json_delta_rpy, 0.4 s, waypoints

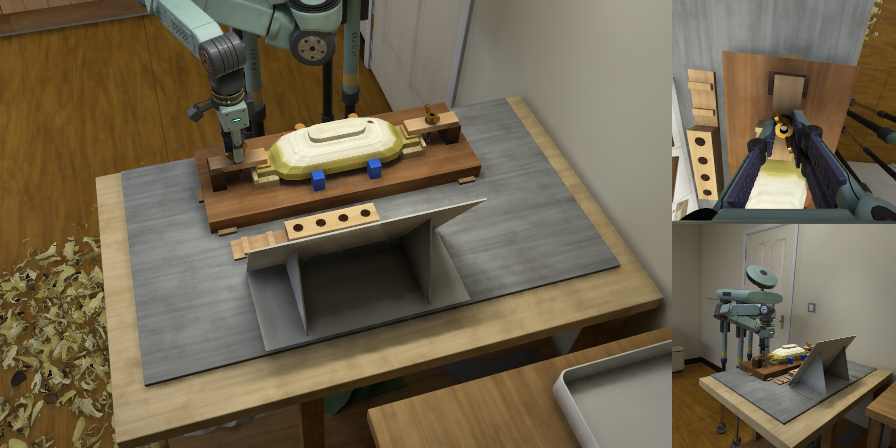R 499 -246 137, 0 -1 -100, -99 -10 0, 20. Base. Camera 1520 -328 1120, -60 18 -78, 28 96 1

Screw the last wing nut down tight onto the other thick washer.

{"arm": {"rotation": {"roll": 0.0, "pitch": 0.0, "yaw": -0.4}, "grip": 0.28}, "base": {"forward": 0.0, "left": 0.4, "turn_left": 0.0}}
